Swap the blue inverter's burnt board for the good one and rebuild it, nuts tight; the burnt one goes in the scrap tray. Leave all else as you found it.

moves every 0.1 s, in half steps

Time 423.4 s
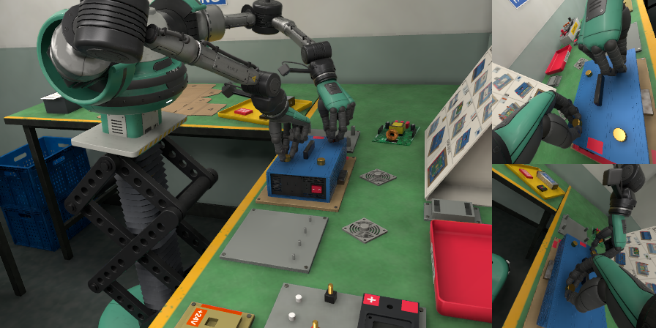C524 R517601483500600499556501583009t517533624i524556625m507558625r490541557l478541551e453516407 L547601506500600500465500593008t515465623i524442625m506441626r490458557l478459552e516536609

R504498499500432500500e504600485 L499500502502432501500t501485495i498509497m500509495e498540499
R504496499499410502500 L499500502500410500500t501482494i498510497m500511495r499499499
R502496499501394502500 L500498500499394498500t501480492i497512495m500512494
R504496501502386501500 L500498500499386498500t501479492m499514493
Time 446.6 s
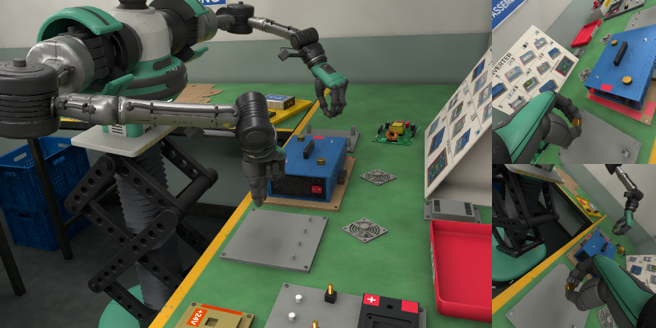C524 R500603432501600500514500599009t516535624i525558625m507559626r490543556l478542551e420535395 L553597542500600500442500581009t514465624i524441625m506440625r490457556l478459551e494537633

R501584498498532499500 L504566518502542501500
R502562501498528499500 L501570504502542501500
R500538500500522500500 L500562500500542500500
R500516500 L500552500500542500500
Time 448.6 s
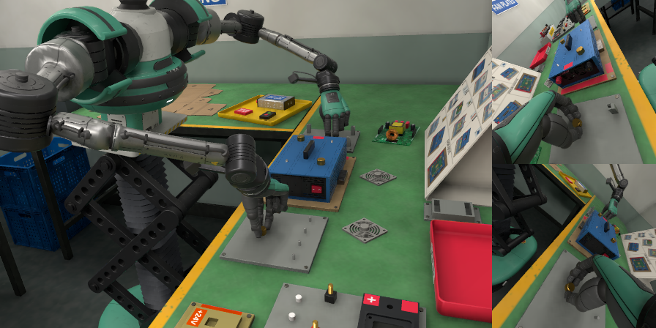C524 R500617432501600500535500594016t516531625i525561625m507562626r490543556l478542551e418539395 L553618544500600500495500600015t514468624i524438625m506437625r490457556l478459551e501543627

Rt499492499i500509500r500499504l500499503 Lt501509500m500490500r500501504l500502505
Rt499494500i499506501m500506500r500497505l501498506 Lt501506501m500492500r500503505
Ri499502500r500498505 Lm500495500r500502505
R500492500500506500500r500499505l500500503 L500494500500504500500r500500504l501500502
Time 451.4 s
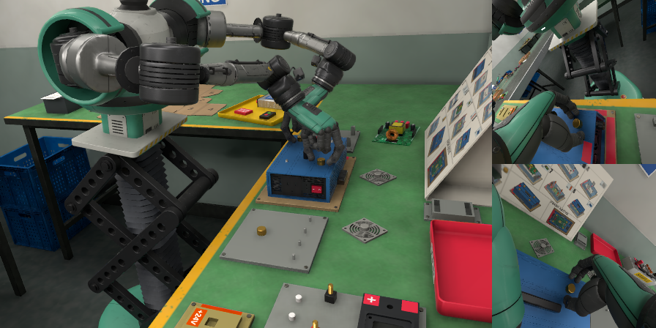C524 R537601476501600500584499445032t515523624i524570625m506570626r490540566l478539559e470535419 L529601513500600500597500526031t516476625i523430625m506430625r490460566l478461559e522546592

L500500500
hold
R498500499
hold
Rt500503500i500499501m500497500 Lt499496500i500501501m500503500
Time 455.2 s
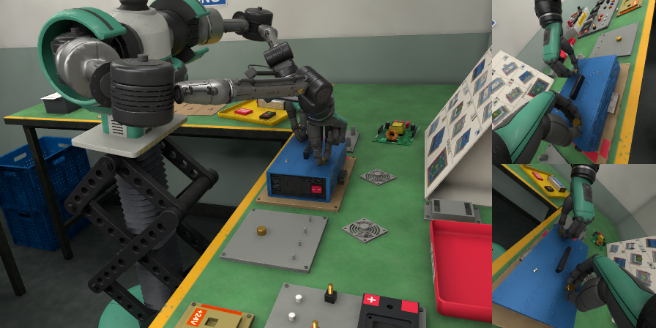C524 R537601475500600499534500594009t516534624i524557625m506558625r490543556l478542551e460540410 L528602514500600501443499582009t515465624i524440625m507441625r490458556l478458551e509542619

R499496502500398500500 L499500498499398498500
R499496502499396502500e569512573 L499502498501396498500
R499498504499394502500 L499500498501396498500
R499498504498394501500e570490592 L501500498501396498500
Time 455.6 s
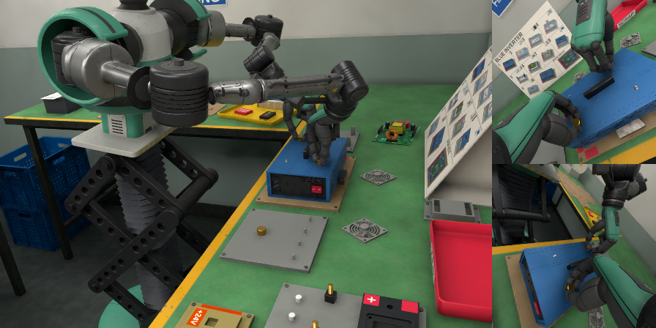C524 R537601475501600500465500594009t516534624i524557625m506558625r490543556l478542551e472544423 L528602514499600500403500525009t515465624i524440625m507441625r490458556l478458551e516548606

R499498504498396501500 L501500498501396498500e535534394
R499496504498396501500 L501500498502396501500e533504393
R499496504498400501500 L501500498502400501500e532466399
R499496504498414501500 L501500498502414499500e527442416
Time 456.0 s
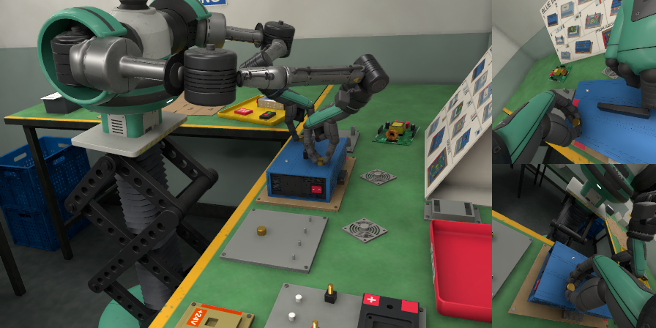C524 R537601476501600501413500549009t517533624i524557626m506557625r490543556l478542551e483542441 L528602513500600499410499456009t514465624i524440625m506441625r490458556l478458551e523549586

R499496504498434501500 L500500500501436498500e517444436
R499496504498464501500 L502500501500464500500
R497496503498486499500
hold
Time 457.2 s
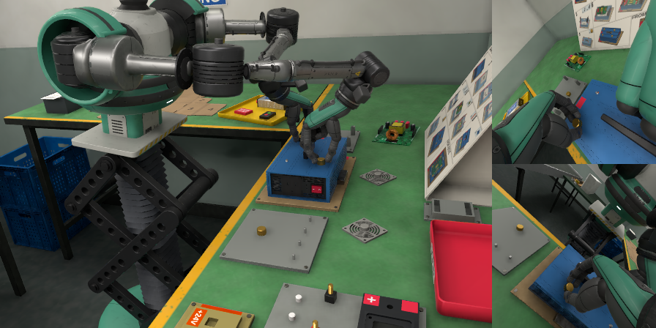C524 R537601476500600501403500526015t517530625i524560626m506560625r490543556l478542551e485541447 L529602513500600500423500436015t514468624i524438626m507438625r490458556l478458551e526540579

R498500499498570499500t498493500i500509500m500508500r500500503l500499501e480502443 L499500502499570502500t501508500i500495500m500493500r500502502l500501501
R499500498498598499500t498495500i499508499r500499504l500498505 L499500502501598502500r500501506l501502505
R501498498500614500500t499498500i500504500m500507501r500496505l500499504 L499500504502614501500t501506500m500497500r500501505l500502504e477468599
R498500499500618500500m501506501r500498505l501499506 L497500503500618500500l501501506
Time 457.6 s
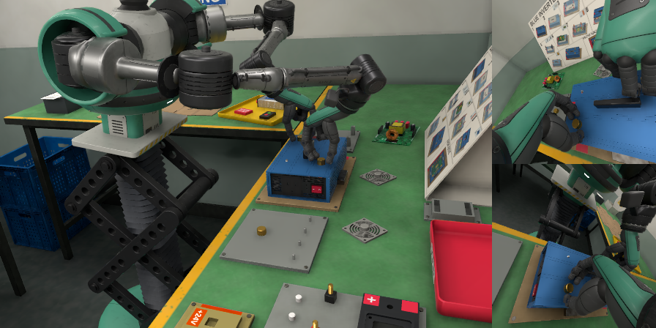C524 R537601476500600499435501576028t515525625i523568625m506567625r490541560l478540554e479542433 L529602513500600500400500490027t515475624i524433626m507432625r490460561l478460555e523534592

R499500498501618498500i500499500m500502500r500500504e425498397 L497500503500618500500t500501500i500499500r500500502e454478616
R499500498501616498500m500499500r500501503l501499503 L499500502500618500500t500499500r500500502l501500504
R499498498501612498500r500500502e426480422 L499500502499612502500r500500502l500500502
R498500499501606498500l500500501 L499500502499606502500r500500502
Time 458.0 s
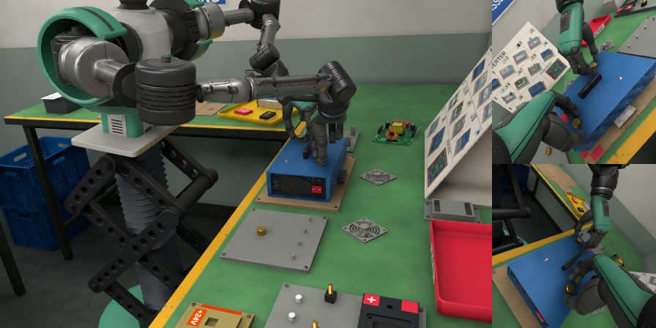C524 R537601476500600499509501600027t516526625i523567625m506568626r490541565l479539559e465541414 L528602514500600501424499565028t515475624i524432625m507432625r490460564l479461559e514531613

R500500500501596498500r500500501e450458455 L501500502499596502500r500500502
R501500498501586498500r500500501e466446472 L503500503499586502500r500500502
R501500498501578498500 L504500501499578502500
R498500499501576498500 L504500501499574502500
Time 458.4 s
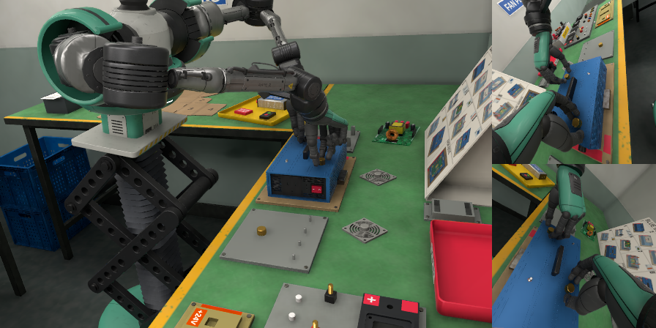C524 R537601475500600499565501576027t516526625i523567625m506567626r490540566l479539559e457531408 L528602514500600501476499597027t515475624i524432625m507432625r490460566l479461559e510528617

R498500501502574501500e493484496 L502500499500574500500
R498498501500574500500e495522495 L502500501500574500500e513530483
R500500500500582500500e501558498 L500500500499582502500i500501500e519548474
R502500499499598498500 L500500500499598502500
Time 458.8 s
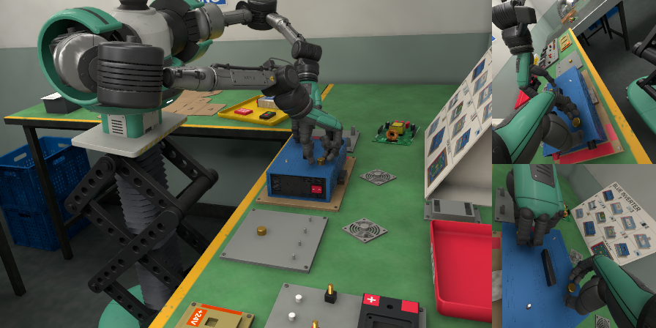C524 R536601476499600499594501533027t516526625i523567625m506567626r490540566l479539559e456534407 L529601514500600501527499596027t515474624i524432625m507432625r490460566l479461559e513533614

R502500499501612498500 L501500498499612502500
R502498501499618498500 L501500498500618500500
R499500502499610498500 L501500498500608500500
R499500502498588499500 L501500498502586501500e529502423
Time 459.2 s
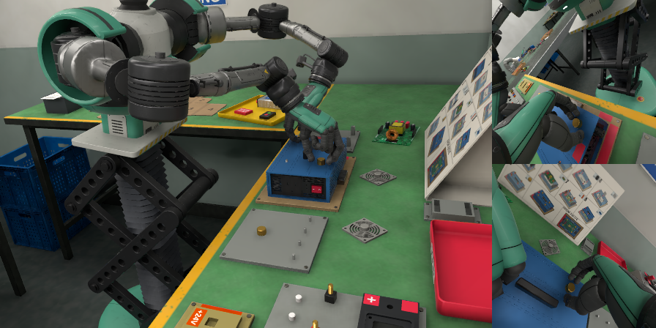C524 R537601476501600500591499458027t516526625i523567625m506567626r490540566l479539559e466540415 L529601514500600499587500550027t515474624i524433625m507432625r490460566l479461559e521538599

R500500500498558499500 L500498500502558501500
R498500499498528501500 L500498500
L500500500501508498500
hold
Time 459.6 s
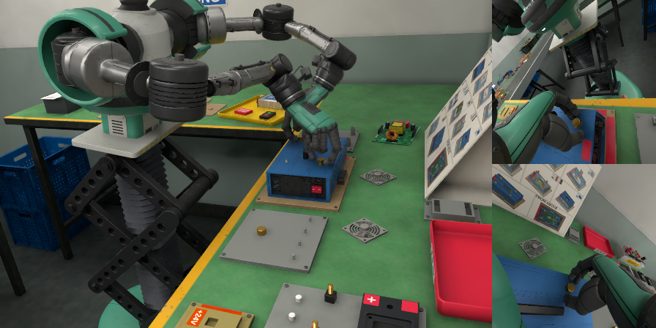C524 R537601476501600499577499436027t516526625i523567625m506567626r490540566l479539559e471542420 L529601513500600500597500526027t515474624i524433625m507432625r490460566l479461559e523538592

hold
Li500499500
hold
hold
R500500500
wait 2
R500500500t499503500i500498500m500497500 Lt500498500i500502500m500502500
Rt499506500i500495500m500495500 L499498502t500495500i500505500m500505500
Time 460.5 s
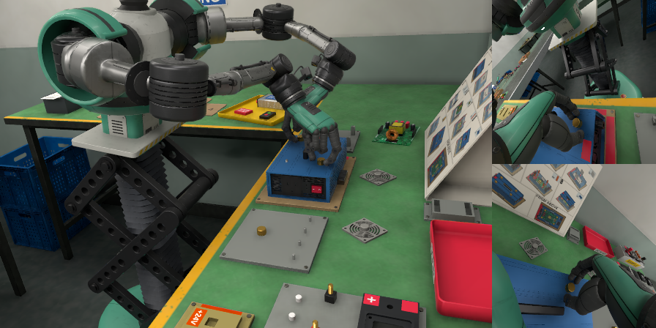C524 R537601476501600499577499436026t515526625i523567625m506567626r490540566l479539559e471542420 L529602513500600500597500526026t515474624i524433625m507433625r490460566l479461559e523538592

R500500500502498501500t500506500i500495500m500494500 L499498502500496500500
R500500500502492501500t500505500i500495500m500494500 L500498500500492500500t500496500i500505500m500505500
R500500500500480500500t500505500i500495500m500494500 L500500500500480500500t500496500i500505500m500505500
R500498500500462500500t500501500i500495500m500497500 L500500500500462500500i500505500m500501500
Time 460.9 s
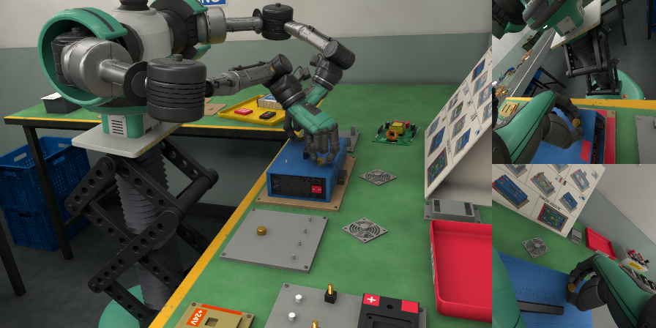C524 R537601476500600500581500441014t515532625i524561626m506560626r490540566l479539559e470542419 L529601513500600500595500532015t516469624i524439626m507438626r490460566l479461559e523538593

R500500500500430500500t500503499i500499500m500498499e458482457 L499500502500430500500t499496500i500501500m500499500e477494560
R498500499499402502500t501512496i499496498m500495497r500500499l500500499 L499500502498402499500t500498500
R498498499500388500500t502522492i498492496m500491495r500500497l500500497 L499500502499388498500t501492497i499506498m499506498r500500499l500500499e457486590
R498500499502388501500t502527489i498488495m499488494l501500497 L498500501498388499500t502484494i498512496m499511496r500500497l500500497
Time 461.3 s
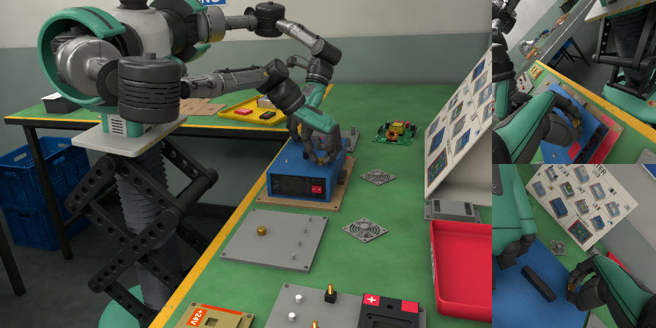C524 R537601476500600499600500497010t516534624i523559625m506559625r490540565l479539558e460539410 L529601514500600501560499580012t515466624i524440626m506438625r490460566l479460559e517537607

R500498500502398501500t502525490r500500497e469462477 L500500500498400499500t503477490i497515494m499514494e463480560
R502498501502412501500r500500497l501501498e491444494 L500498500498412499500i497513495m500512495r500500497l501499497
R502498501500420500500t501523491m500487494l500500498 L500498500498420499500t503477491r500500497
R502498501500422500500r500500497l500500498 L500498500500422500500r500500497l501499498
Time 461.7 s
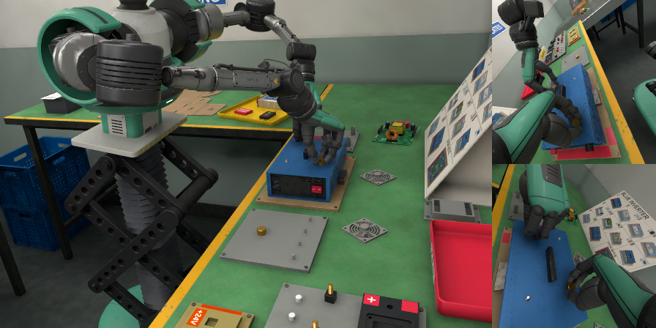C524 R537602475500600499582501557008t516535624i524559625m505558625r490540561l479540555e456531407 L528602514500600500500500600008t515465624i524442625m506440625r490460562l479460556e510533617

R502498501502422501500t501524490m501489494l500500498 L500500500500422500500i497513495r500500497l500500498
R501496502502420501500m501489495r500501497l500501498 L498500499500420500500
R501498502502414501500e532536525 L498500499500414500500r500499497l500500498
R501498504500406500500 L500500500500408500500
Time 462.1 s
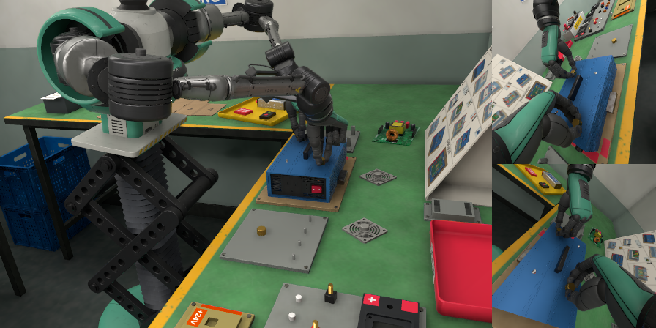C524 R537601475500600499540501592009t516534624i524559625m507558625r491541558l479540553e460538410 L528602514500600501448499585008t515465624i524442625m506440625r490460559l479460553e510534618

R499498504500398500500r499501498l500501499 L500500500501398498500
R499498504499390502500e570522571 L500500500501390498500r499499499l500499498
R499498504499384502500 L501500498498384499500
R499498504499382502500e577500600 L501500498498382499500e551522388
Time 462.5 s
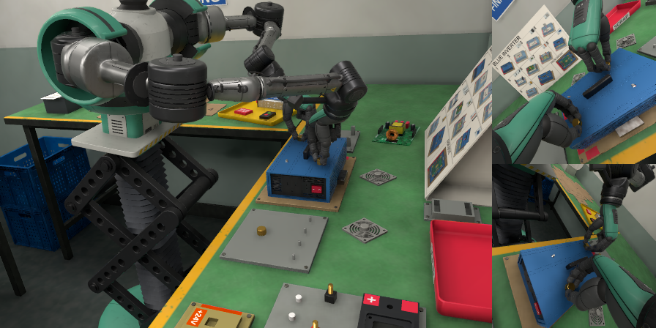C524 R537601475501600500468501595009t516534624i524559625m507558625r490542556l478541552e472542422 L528602513500600500404500528008t515465624i524442625m507441625r490458557l478459551e518538605

R497498503499380502500 L500500500500382500500t504477491r500499499
R497498503498380501500 L501500498502382501500e533500378
R497498503498394501500 L501498498502394501500e523474392
R497498503497416503500 L500498500502416501500e514458419
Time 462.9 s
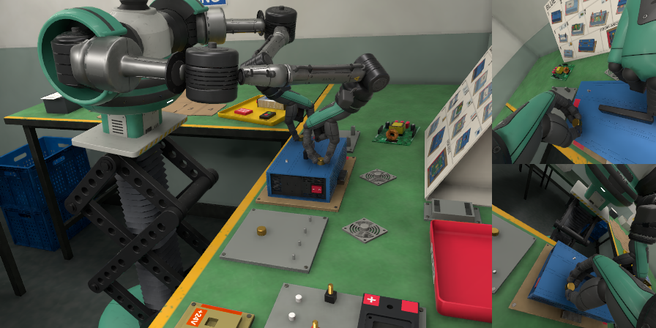C524 R537601476501600501410501544009t516535624i524559625m507558625r490542556l478541552e484541442 L528602513500600499412500452008t515465624i524442625m506440625r490458556l478458551e525539583

R497498503497444503500 L500498500502444501500e507470452
hold
hold
hold
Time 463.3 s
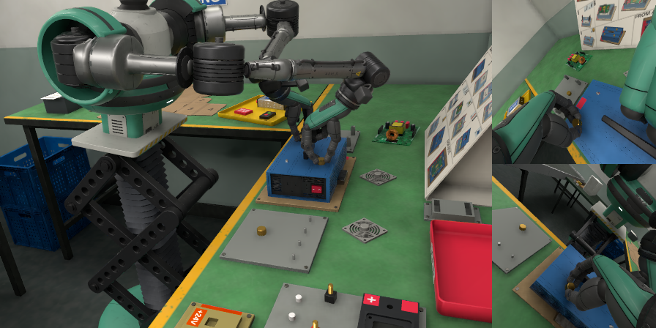C524 R537602476500600501402500521009t517534624i524559625m507558625r490542556l478541552e486541449 L528602513500600500427500432008t515465624i524442625m507440625r490458556l478458551e526535577

Rt499513496i499495498m499494497 Lt502488496i498506498m499506497e501492498
R498498501498500499500t500501500i500499500m500499500 Lt500501500i500501500m500501500
Rt500499500i500501500m500501500 Li500499500m500499500
R498498501498504499500t500499500i500502500m500502500 L498500501500504500500t500501500i500498500m501498500e500490500
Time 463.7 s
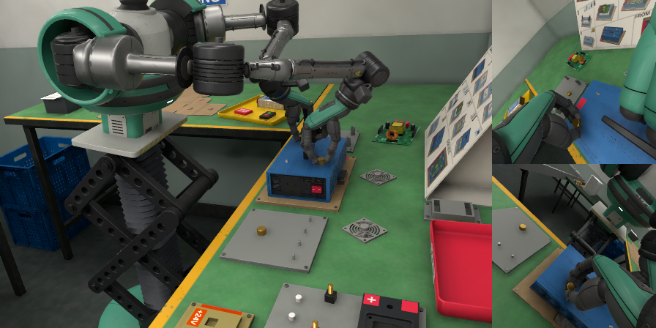C524 R537601476501600501402500521012t517532625i525560625m507559626r490542556l478541552e486541448 L529602513500600500427500432012t514467624i524441626m506439626r490458556l478458551e526534576

R498498501498518499500t500499500i500502500m500502500 L498500499500520500500t500501500i500498500m500498500
R498498501498538499500t500498500i500503500m500503500 L500498500500538500500t500502500i500497500m500497500
R498500499500570500500t499493499i499507500m500508500r500499504l500499502 L499498502500570500500t500507500i500492500m500493500r500500503l500501503
R501500498500598500500t498493499i499505500l501497503e465506416 L499500502500598500500t500506500m500493499r500501504e485472579
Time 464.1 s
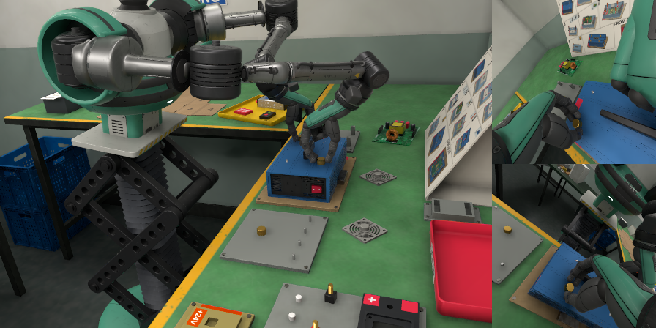C524 R537601476501600499411501545020t517529625i524564625m507563625r490541557l478541552e484542443 L529602513500600500412500453019t514470624i524437625m506435626r490458557l478459551e526531581

R501500498500614500500t498496499r500498504l501498505 L499500502500614500500i499496500m500496500r500503504l501502506
R498498501500618500500t499500500m500505500r500499505e434500391 L498498501500618500500t501501500m500499500r500501505l500501504e465476613
R498498499502620499500m500501500r500500504l500499503 L497498503500618500500m500501500r500500504l500500503
R499498498502618499500r500501503l500500502e422490406 L499498504500616500500r500499503l500500502
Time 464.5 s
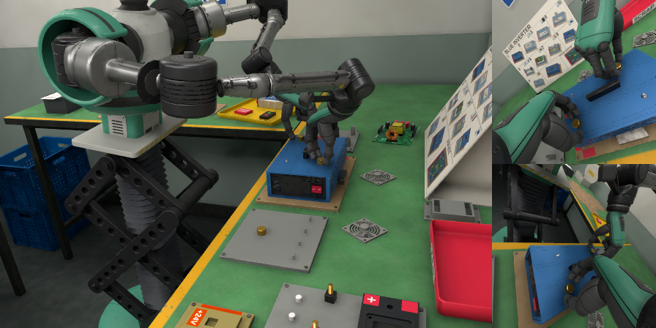C524 R537601476500600499471501596027t515525624i524567625m507569625r490540563l479539557e472542422 L528602514500600501405500531027t515474624i523432625m506431625r490460563l478460557e519526602

R499500498501610498500r500500502l500500502 L501498504499610502500r500500502
R498498499501602498500r500500502 L501498502499604502500r500500502l500500501
R500500500501592498500e448462455 L501500502499592502500l501500501e474484534
R500500500501580498500e466448472 L502500501499580502500r500500501
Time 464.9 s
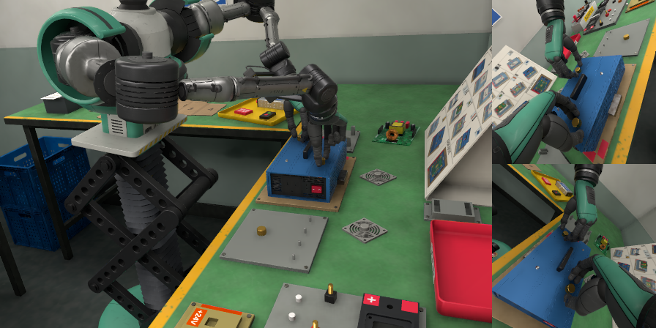C524 R537601476500600499541501591027t515526624i524567625m507568625r490540566l478539559e460537410 L528602514500600501449499586026t515474624i523432625m506432625r490459565l478460559e511525615

R500500500501572498500 L504498501498572501500
R498500499501570498500 L504498499498568499500e503502497
R498500499500572500500e493470496 L504500501500570500500e504534499
R498500501500572500500e495504496 L502502501502572501500e512554495
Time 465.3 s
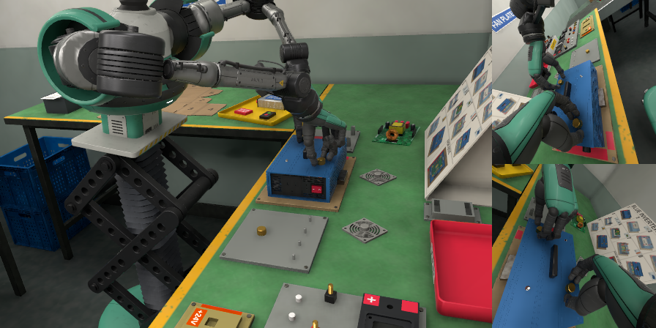C524 R537601475500600499579501561027t515526624i524567625m507568625r490540566l478539559e457528408 L528602514500600501496499600026t515474624i523433625m506432625r490459566l479460559e511525615

R501498502500576500500e499540498 L502500501499578502500e516556486
R502500501501592498500e509560505 L500500500499592502500
R502500499501608498500 L500500500500608500500
R502498499501618498500 L501498498500616500500
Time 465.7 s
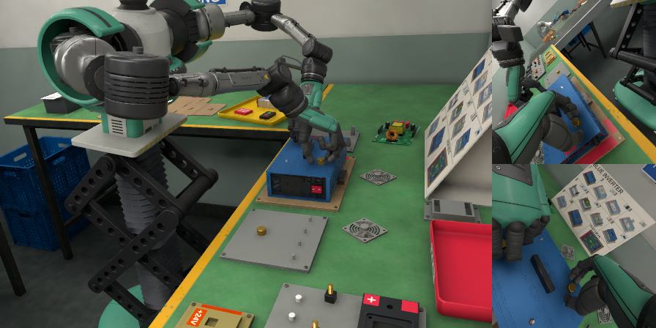C524 R537601476500600500600500504027t515526624i524567625m507568625r490540566l478539559e459537409 L529601514500600501555499584026t515474624i523433625m506432625r490459566l479460559e516533608

R502498501499616498500 L501498498499614502500
R500498500498596499500e561514556 L501500498501596502500e531506417
R498500501498570499500 L501500498502570501500
R498498499498538501500 L501498498501538498500
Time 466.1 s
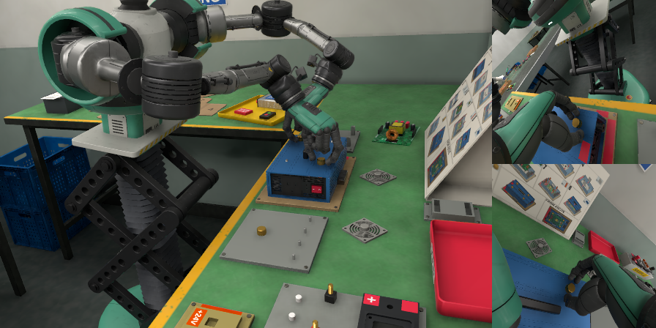C524 R537601476501600500581499441027t515526624i524567625m507568625r490540566l478539559e469541419 L529601514499600500595501532026t515474624i523433625m506432625r490459566l479460559e523535593

R498500501498516501500 L498500499501516498500
hold
hold
hold
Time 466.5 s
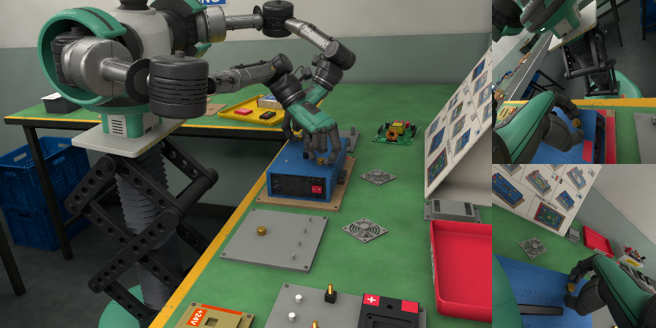C524 R537601476501600499577499436027t515526624i524567625m507568625r490540566l478539559e471541420 L529601514500600500597500526026t515474624i523433625m506432625r490459566l479460559e524536591

R501500498500498500500t500504500i500496500m500495500 L500500500500498500500t500496500i500505500m500505500
hold
R500500500500496500500t500504500i500496500m500495500 L499498502500496500500i500505500m500505500
R500500500500492500500t500504500i500495500m500495500 L500498500500492500500t500497500i500505500m500505500
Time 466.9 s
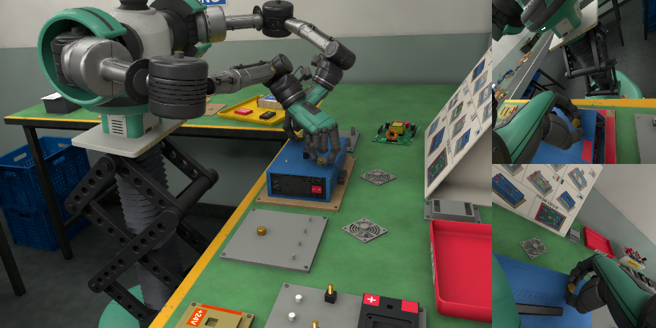C524 R537601476500600499578499437018t516530624i524563625m507563625r490540566l478539559e471541420 L529601514500600500596500528017t515470624i523438626m506437625r490459566l479460559e523536592

R500498500500480500500m500495500 L500498500500480500500t500497500i500505500m500505500
R500498500500462500500t499504500i500495500m500495500 L500500500500462500500i500502500m500500499
R500500500502430501500t499499500i500495500m500500499e456484455 L499500502501430498500t500497500i500500499m500499499e479492561
R500500500501402502500t500505498i499498499m500497498 L501500502501402498500t500497499i500504499m500504499
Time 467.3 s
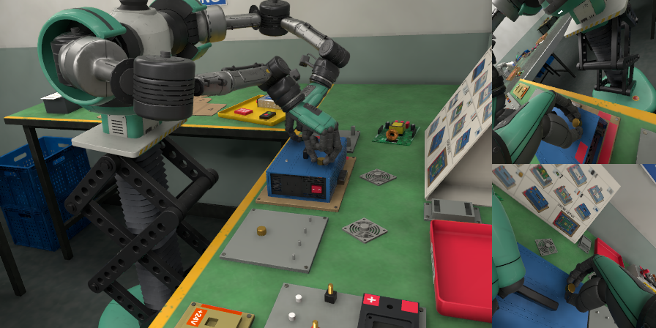C524 R537601476500600500595500468014t515530625i524558626m507560625r490540566l478539559e466540415 L529601514500600501581499559014t515467624i524439625m507438625r490459566l479460559e521535598

R498498499499386502500t501515495i499495498m499493497r500500498l501501498 L499498502498386499500t501488496i499509497m499509497r500500498l500500499e456484592
R498500499500386500500t502524491i498491496m499489495r500500497e448472461 L499498502498384499500t502480493i498514496m499513495r500500497l500500497
R498498499502398501500t502525491i498488496m499488495r500500497l501501497e470450479 L499500502499398498500t503478491i497514495m499514494r500500497
R500498500502414501500t502523491i498488495m499487494r500500497e491440495 L500498500499414498500r500500497l501500498
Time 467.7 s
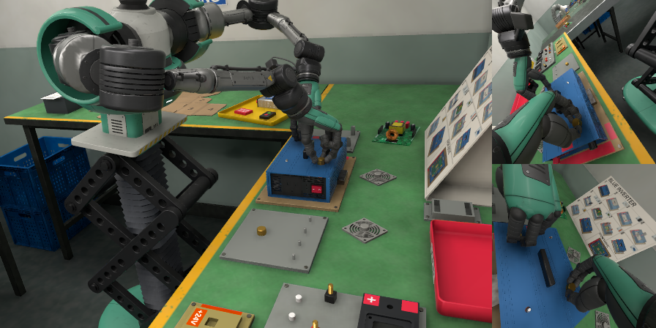C524 R537601476500600499591501540009t516535624i524558625m506560625r490540563l479540556e457533407 L528601514500600501520499598009t515465623i525442625m506440625r490460563l479460556e513531613

R502498499502422501500r500500497l500500498 L501498502498422499500r500500497l501499498
R502498499502424501500r500500497l500500498 L499500502498424499500r500500497l500499498
R502498499502424501500t500522491i497490496r500500497l500500498e509522505 L500500500500424500500i497513495r500500497l500500498
R502498499502424501500 L500500500500424500500r500499497l500500498
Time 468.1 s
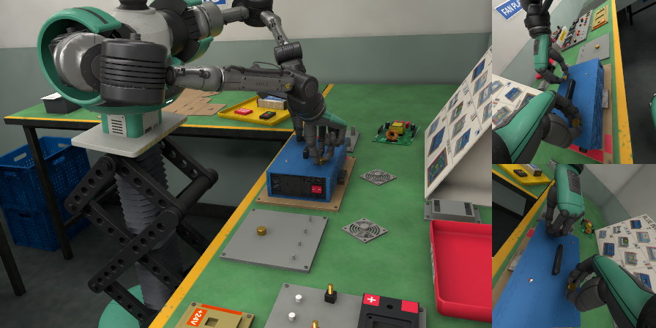C524 R537601475500600499559501581009t518535624i524558625m505558625r490540559l479540554e457531408 L528601514500600500468499595008t515465623i524442625m506440625r490460559l479460554e510529618

R504498501502418501500r500501497l500501498 L500500500500418500500
R504498501502410501500e542540534 L500500500501408498500t503479492r500499498l500499498
R504498501502400501500 L500500500501398498500
R504496501499390502500t498522491r500501499l500501499 L500500500500390500500
